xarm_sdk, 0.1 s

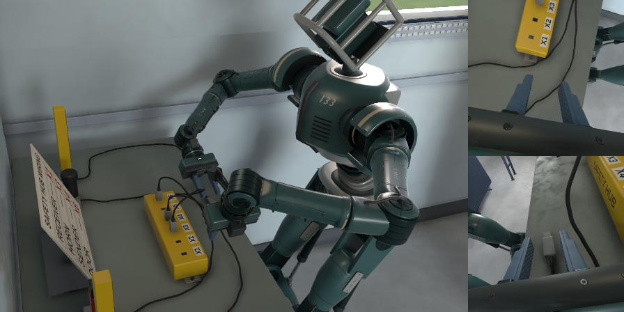R 380 -104 856, -11 86 -49, 99 13 1, 38. L 489 279 1021, 0 -48 -87, -100 -1 1, 38. Base. Camera 848 1159 1775, -34 -79 -50, -93 36 5
right.set_servo_cartesian([380.2, -104.1, 856.4, 179.0, -60.6, 98.3])
right.set_gripper_position(294)
left.set_servo_cartesian([489.4, 278.6, 1021.1, 179.6, -29.0, -89.0])
left.set_gripper_position(294)
base.move(0.0, 0.0, 0.0)

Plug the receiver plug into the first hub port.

right.set_servo_cartesian([380.8, -103.3, 851.5, 179.0, -60.5, 98.3])
right.set_gripper_position(232)
left.set_servo_cartesian([489.4, 278.6, 1021.1, 179.6, -29.1, -89.1])
base.move(0.1, -0.1, 0.0)
